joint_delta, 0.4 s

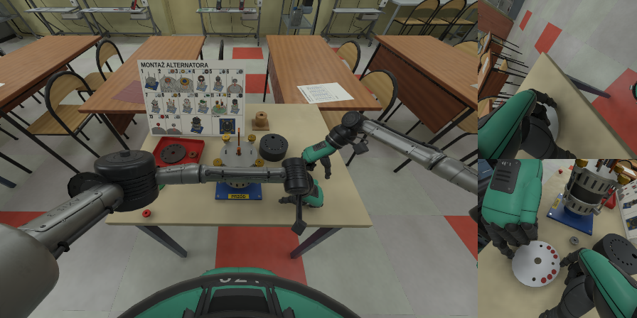R joints 54 52 -64 77 99 -79 -62, 441 -263 843, -27 -15 -95, 10 98 -18, 60, tips 14 -4 124, 13 99 125, 6 44 74, -10 40 66, -21 39 59. L joints 63 3 -93 91 47 -60 -6, 339 -188 844, 27 17 -95, 5 98 19, 60, tips 15 4 125, 16 -99 125, 7 -43 74, -10 -41 66, -22 -40 59. Torso joints 314. Base. Head 0 48. Camera 103 0 1364, 63 0 -78, 0 -100 0

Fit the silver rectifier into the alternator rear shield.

R544443484416504402521497t500501500i504494502m500500500r500500500l500500500 L524488468544409456568498t500499500i496504500m500500500r500500499l500500500 B500500500
